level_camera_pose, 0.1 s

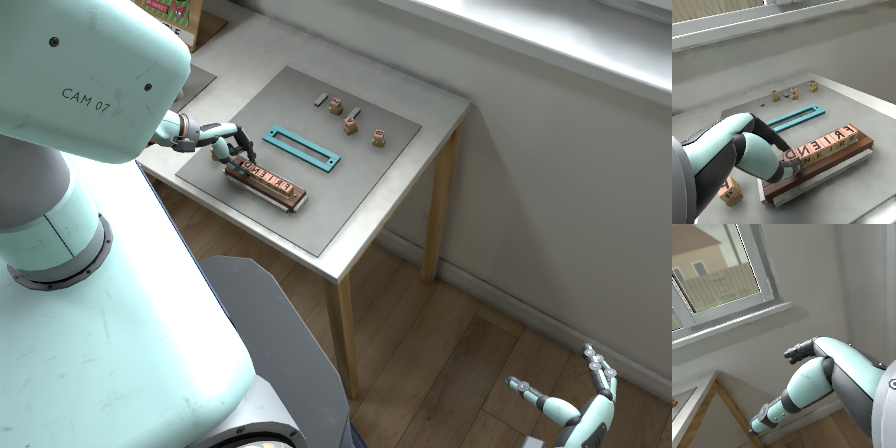R 216 668 222, -28 43 86, 94 -6 33, 81, tips 13 -10 103, 18 89 104, 3 90 105. L -212 793 655, 44 85 -30, -56 0 -83, 5, tips 13 -26 104, 13 -51 105, 5 -37 53. Base. Camera 832, -5 84 55, 100 6 0
R554667306472543586594494533081t500500500i500500500m500500500 L447698414544585470444500417005t500500500i500500500m500500500 B500500500

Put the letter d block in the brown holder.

L447699414544585471444500417000t501492498i501508498
